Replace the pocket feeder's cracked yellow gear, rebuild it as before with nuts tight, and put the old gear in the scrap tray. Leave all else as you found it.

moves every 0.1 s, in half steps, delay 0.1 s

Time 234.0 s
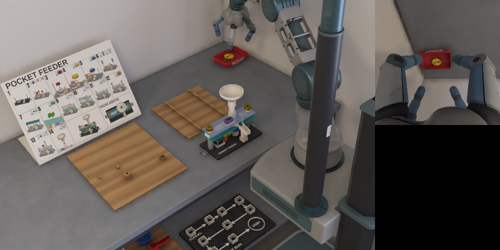C537 R528741714492595530404485522099t500441658i559500657m500559657r441500658e559670628

hold
hold
hold
hold
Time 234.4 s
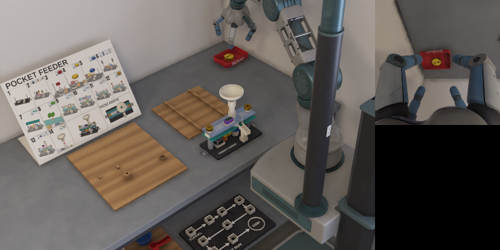C537 R528740713492595530404485522099t500441658i559500657m500559657r441500658e560669627

hold
hold
hold
hold
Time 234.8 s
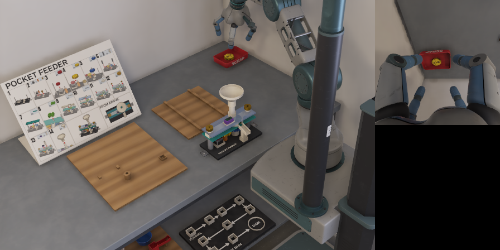C537 R528740713492595530404485522099t500441658i559500657m500559657r441500658e560669627

hold
hold
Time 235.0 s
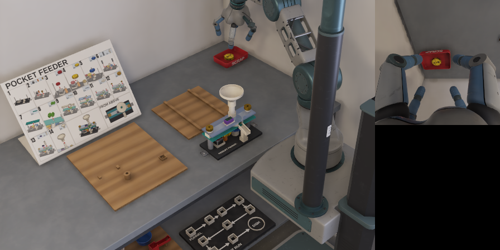C537 R528740713492595530404485522099t500441658i559500657m500559657r441500658e560669627

hold
hold
hold
hold
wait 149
done
